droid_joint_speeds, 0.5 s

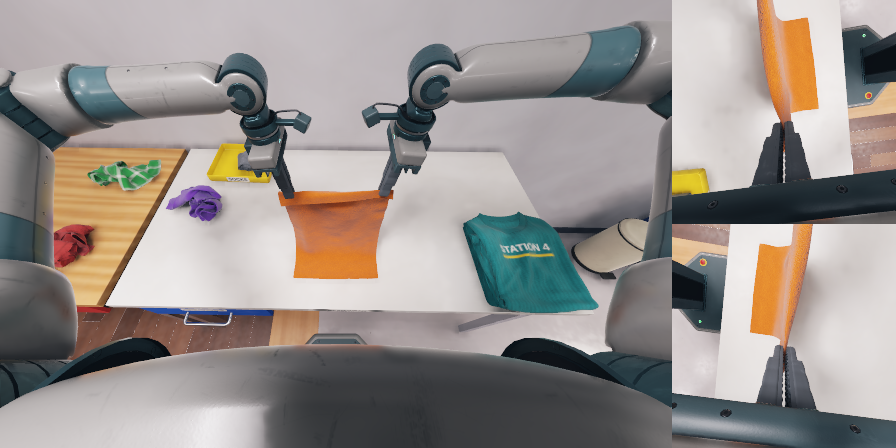R joints 102 38 -101 122 97 -76 -7, 502 -121 1139, 0 11 -99, 100 -1 0, 4. L joints 91 38 -89 121 93 -85 -8, 505 121 1125, -1 -10 -99, -100 1 1, 4. Torso joints 856. Base. Head 0 57. Camera 126 0 1567, 54 0 -84, 0 -100 0

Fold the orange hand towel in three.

[-0.15, -0.07, -0.09, -0.29, -0.11, 0.10, -0.21, 1.00, -0.12, -0.07, -0.10, -0.30, -0.13, 0.11, -0.23, 1.00, -0.001, 0.000, 0.000, 0.000, 0.00, 0.00]
